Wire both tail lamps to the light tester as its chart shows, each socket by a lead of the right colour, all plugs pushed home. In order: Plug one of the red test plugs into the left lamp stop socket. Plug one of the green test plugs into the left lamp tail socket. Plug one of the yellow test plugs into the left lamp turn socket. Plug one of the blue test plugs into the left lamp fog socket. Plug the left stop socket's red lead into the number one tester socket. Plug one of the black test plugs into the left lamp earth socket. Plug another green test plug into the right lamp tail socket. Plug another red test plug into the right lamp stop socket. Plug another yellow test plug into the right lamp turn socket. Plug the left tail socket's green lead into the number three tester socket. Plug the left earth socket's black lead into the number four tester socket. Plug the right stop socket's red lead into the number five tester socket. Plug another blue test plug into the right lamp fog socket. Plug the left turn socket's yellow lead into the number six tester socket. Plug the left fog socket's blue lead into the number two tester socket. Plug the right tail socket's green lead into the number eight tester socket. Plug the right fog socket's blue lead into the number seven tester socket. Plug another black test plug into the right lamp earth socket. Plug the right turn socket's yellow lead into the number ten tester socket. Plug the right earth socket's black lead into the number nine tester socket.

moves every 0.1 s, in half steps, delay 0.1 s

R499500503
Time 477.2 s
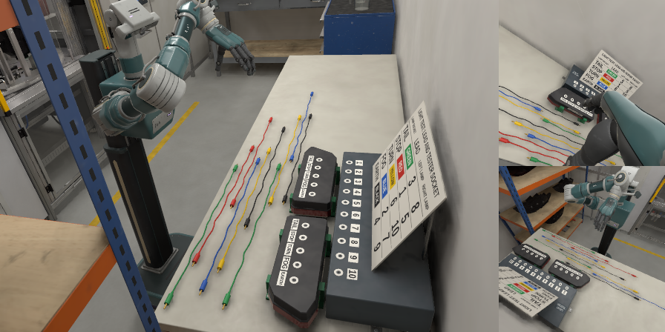C534 R479603544500600500593500464096t515488623i521606624m504606625r487607622l472604602e436589480

Rm500498500
Ri498500500m500481499r500489501l500498501
Ri496500500m500456485r500458494l502476507
Ri495500500m502444462r502436467l506446496
Rm502458456r503448447l507438468
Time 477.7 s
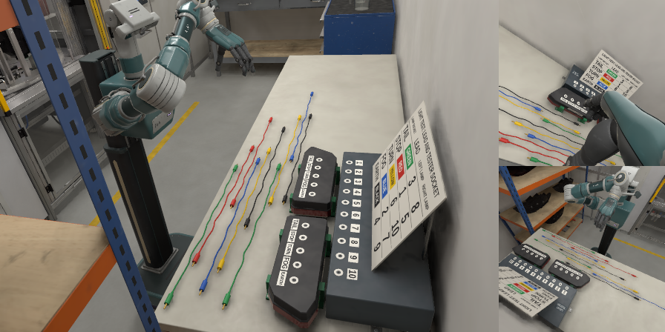C534 R479603544500600500593500464086t515488623i518605624m504573618r487578620l473590608e436589480

Ri498500500m502482468r502476456l504462454
Rl502488462
Rm500499494l500500484
Rm500500496r500501495l501500494
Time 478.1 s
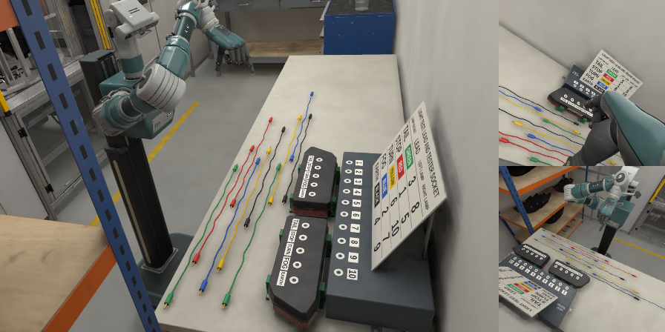C534 R479603544500600500593500464072t515488623i516605624m506544578r490540571l478539563e436589480

R498494505r500500498l500500498
R498482505m500500498r500500498e500484500
R499466503r500500498e499468498
R499452503r500500498e499456498
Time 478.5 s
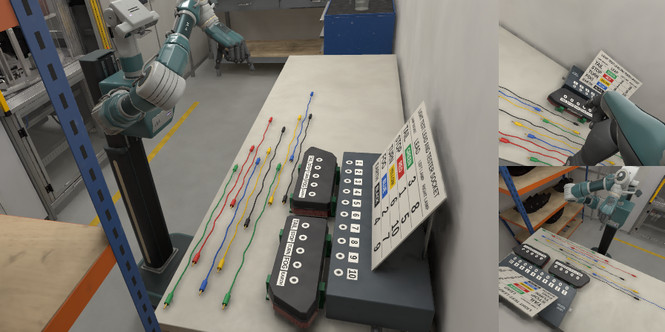C534 R479599544500600500593500464072t515488623i516605624m506544574r490540567l478539560e436586480

R499446503e500454500
R499450503e500454500
R499452503e500456500
R497456503e499458498
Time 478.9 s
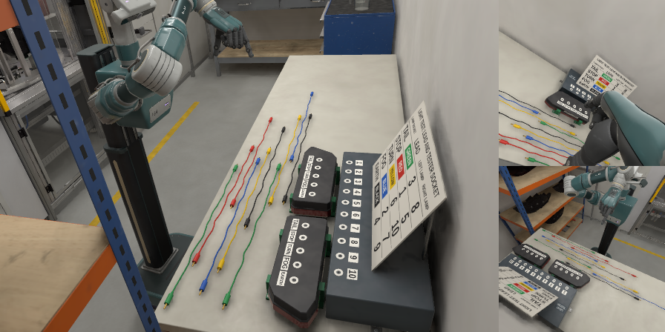C534 R479590544500600500593500464072t515488623i516605624m506544574r490540566l478539560e436578480

R498458505e499460498
R500462504e499462498
R499468503e501466497
Re502478495
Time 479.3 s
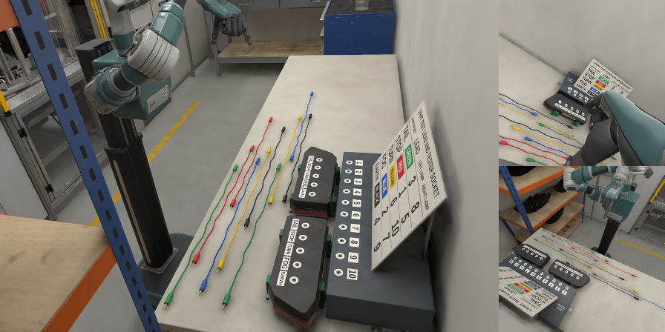C534 R479581544500600500593500464072t515488623i516605624m506544574r490540566l478539560e436569480

hold
hold
hold
R498496505
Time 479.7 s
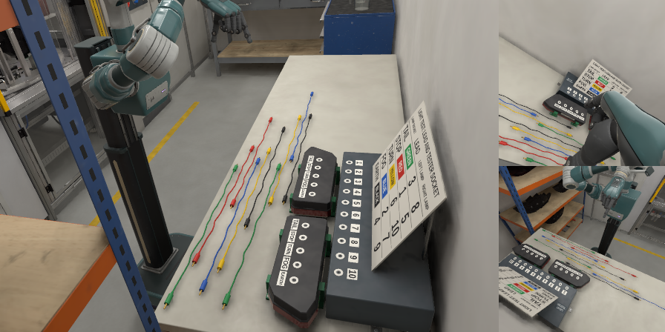C534 R479580544500600500593500464072t515488623i516605624m506544574r490540566l478539560e436566480

hold
B500504501
B501512502
B501523505
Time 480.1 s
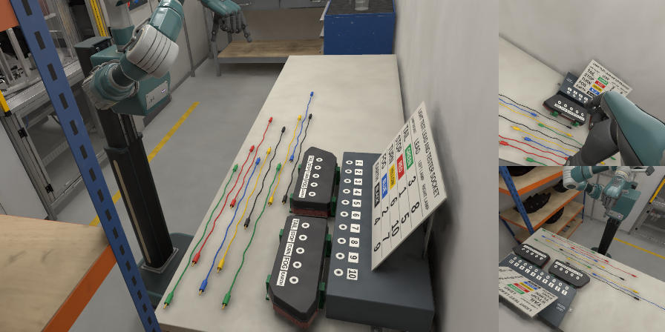C534 R479580545501600501593500464072t515488623i516605624m506544574r490540566l478539560e436566480

B501533507
R502500510 B501543509
B502550510
B502556512
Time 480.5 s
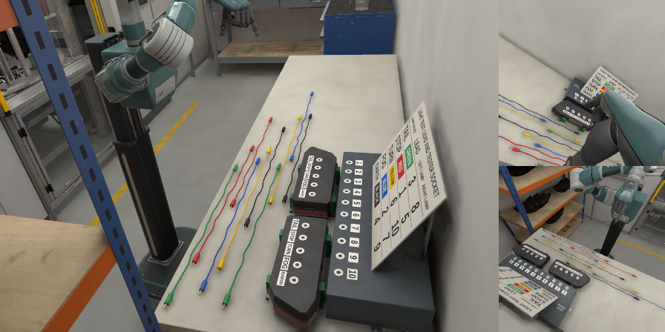C534 R488580564501600500594500466072t515488623i516605624m506544574r490540566l478539560e446566499

B502561513
B502564513
B502565513
B502564513
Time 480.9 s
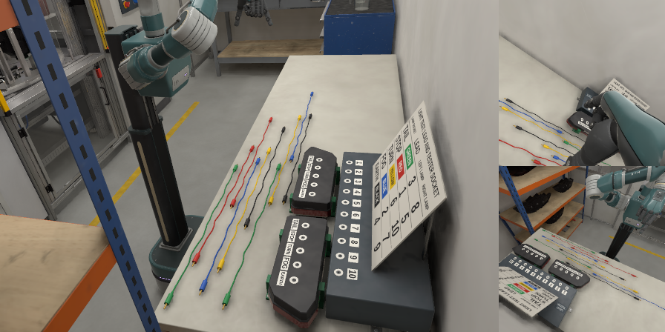C534 R497580589500600500595500469072t515488623i516605624m506544574r490540566l478539560e456566519

B502561512
B502557512
B502552511
B502545509
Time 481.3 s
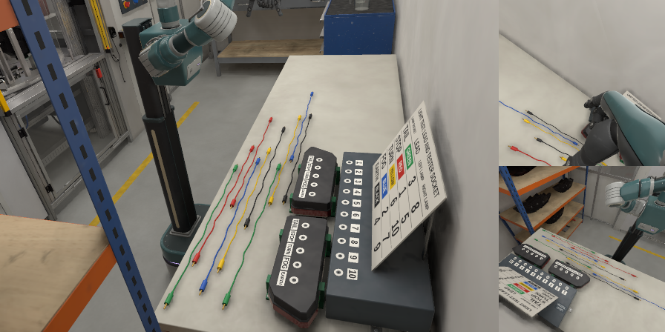C534 R507580620500600500596500473072t515488623i516605624m506544574r490540566l478539560e471566551

B501537507
B501527506
B501517504
hold
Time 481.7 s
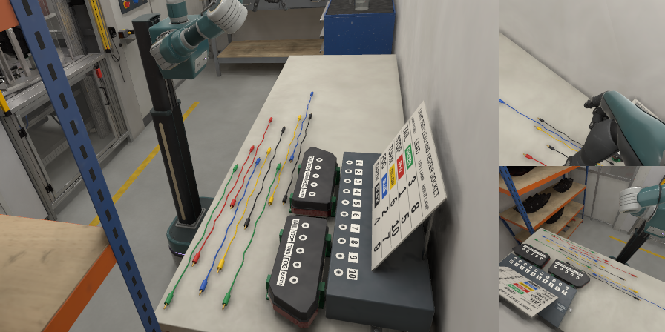C534 R512580634500600500597500475072t515488623i516605624m506544574r490540566l478539560e476566563

hold
hold
hold
hold
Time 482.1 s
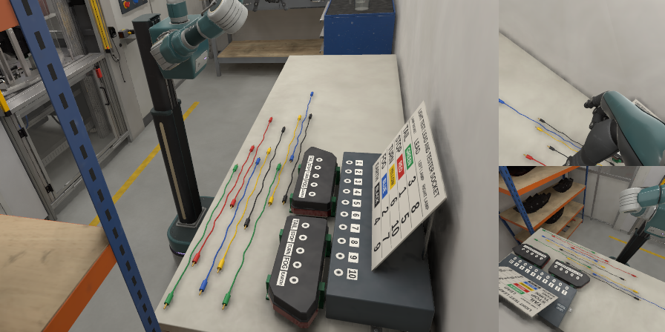C534 R511580633500600501597500475072t515488623i516605624m506544574r490540566l478539560e476566564

hold
R484506461492500501500t500505501i500495501e458482459
R472516412484500504500t500511501i500489501e411464421
R459530387483500505500t500512501i500489501e388466409
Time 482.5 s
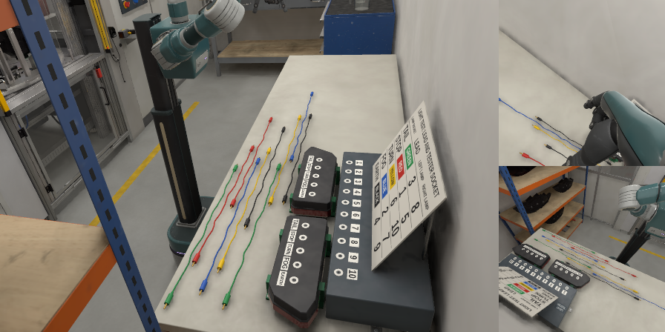C534 R510581628500600496597499475067t515491624i516602625m506544574r490540566l478539560e474564562

R461548391483500505500t500511500i499488496e388478418
R466558397483500505500t500510494i499487487e394496428
R467560401483500505500t500512487i501486483e413522433
R467558401483500505500t500511483i501489487e431548435
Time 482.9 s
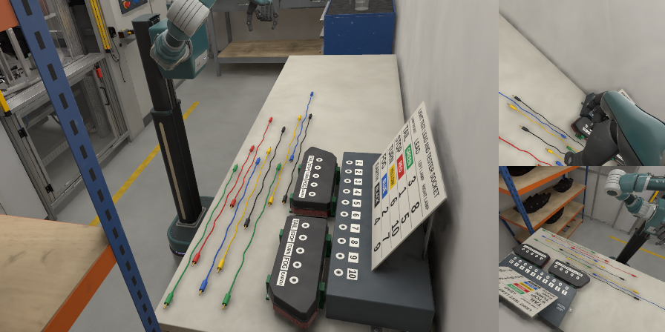C534 R502591603497599484597499475042t515506622i515583617m506544574r490540566l478539560e450559544

R466558399481500506500t501509487i502490494e436560437
R466560397481500506500t501511494i501490499e430566442
R464558398483500505500t501511498i501495500e423570447
R465558400483500505500t501511499i500495500e419574453
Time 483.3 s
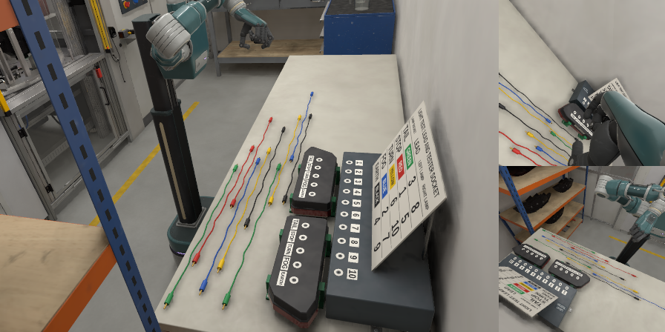C534 R496604580493595471597499475022t516520607i517570608m506544574r490540566l478539560e435571531

R466560399481500506500t500501499i500498499e415576460
R470560398480500504500t500503498i501491496m500500498r500501498l501501498e411578471
R474558396482500503500t500497500i500498500m501500500r500501500l501500500
R474556396483500505500t501502500i500499501m500500501
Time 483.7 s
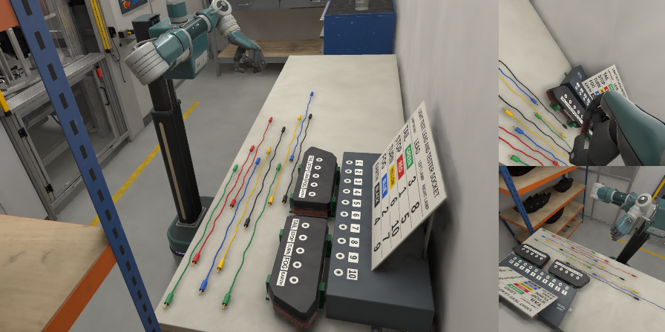C534 R489617557490591459597499475013t517526606i518564606m506543573r490540565l479539559e418586523

R472558397483500505500t500502500i500499501m500500501l500500501
R466558399482498503500t501510497i502491496m500500498r500500498l500501498
R461560402482498503500t500501500i500500501m500500501r500499500l500501500
R456560401480500504500t500499501i499503501m500500501l500500501
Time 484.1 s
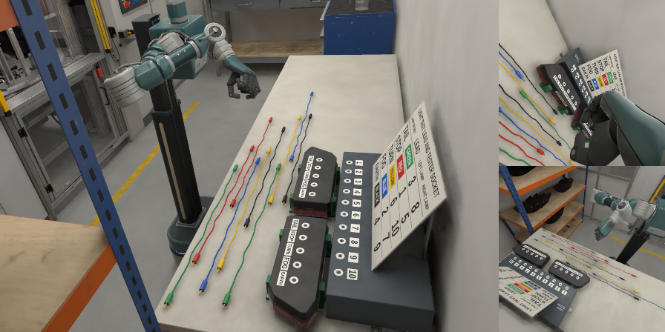C534 R483629534487584448597500476005t518531605i519560605m506543573r490541565l479539558e398602522

R458560400480500504500r500500501
R464558398482500503500
R466560397482500503500e432530534
R468560399482500503500
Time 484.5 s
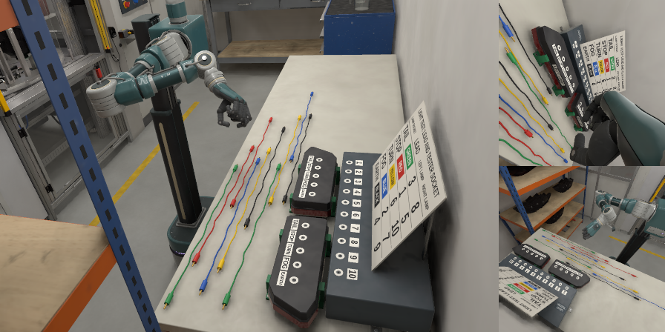C534 R474642511484576437597500476011t517528606i517565608m506543574r490540566l478539560e380611528

R471562406482500503500
R478566429484500502500
R487566456487498501500
R494542481e495504504
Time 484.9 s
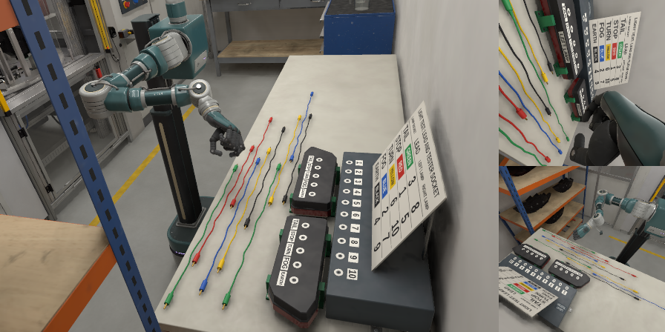C534 R468655493482568428597500476011t517528606i517565608m506543574r490540566l478539560e371614533

R499514496e497508503
hold
hold
hold
hold
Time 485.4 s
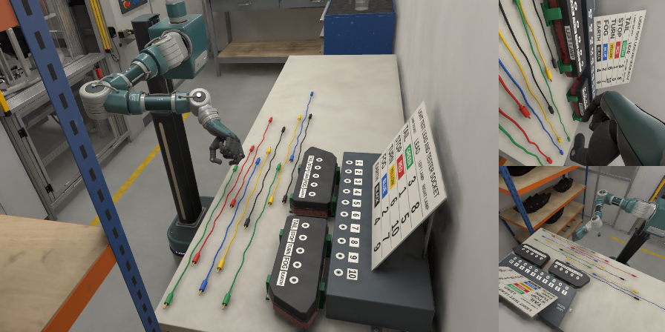C534 R468659492483566427597499476011t517528606i517565608m506543574r490540566l478539560e370615533

hold
R501496502
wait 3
R501536502
R503574503
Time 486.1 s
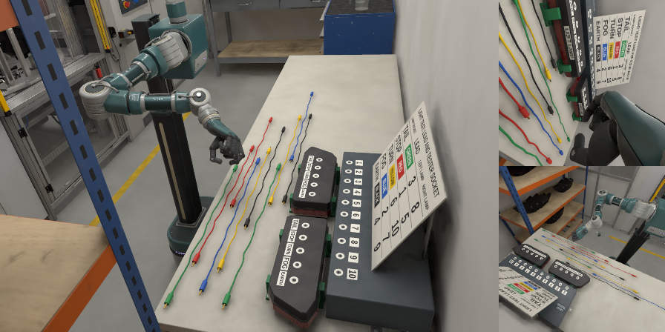C534 R468659491483567427597499476011t517528606i517565608m506543574r490540566l478539560e370615533

R503592501e531478481
R501590502501502502500e542468475
R501584504e552472473
R501574504500500500500e551482477
